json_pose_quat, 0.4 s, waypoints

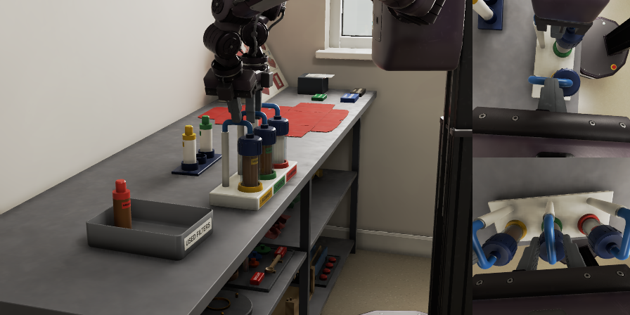R 437 64 192, 1 0 -100, -31 -95 0, 35. L 474 171 215, -12 -41 -90, -95 30 -1, 0. Base. Camera 376 1830 582, 6 -96 -27, -100 -6 -1
{"right": {"position": [0.437, 0.064, 0.192], "rotation": [0.001, 0.988, -0.155, 0.005], "gripper": 0.035}, "left": {"position": [0.474, 0.171, 0.215], "rotation": [0.173, 0.577, -0.787, 0.134], "gripper": 0.000}, "base": [0.000, 0.000, 0.000]}

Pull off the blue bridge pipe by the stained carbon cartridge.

{"right": {"position": [0.440, 0.064, 0.190], "rotation": [0.001, 0.988, -0.155, 0.003], "gripper": 0.000}, "left": {"position": [0.473, 0.170, 0.200], "rotation": [0.173, 0.577, -0.788, 0.129]}, "base": [0.000, 0.000, -0.001]}
